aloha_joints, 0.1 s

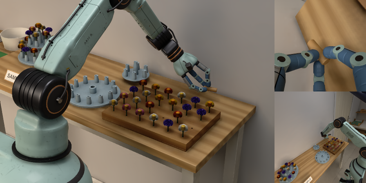R joints 0 42 88 -68 46 -57, 605 -170 911, 25 -67 -70, -21 67 -72, 11, tips 0 -10 144, 14 6 146, -13 5 145. Torso joints 268. Base. Camera -748 -852 1713, 70 52 -48, 59 -81 -1
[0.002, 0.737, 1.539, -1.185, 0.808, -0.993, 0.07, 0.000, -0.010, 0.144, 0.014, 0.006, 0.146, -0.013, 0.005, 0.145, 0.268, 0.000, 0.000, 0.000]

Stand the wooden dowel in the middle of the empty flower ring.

[0.028, 0.736, 1.461, -0.982, 0.839, -1.097, 0.00, 0.000, -0.010, 0.143, 0.007, 0.004, 0.143, -0.006, 0.004, 0.142, 0.268, 0.000, 0.000, 0.000]
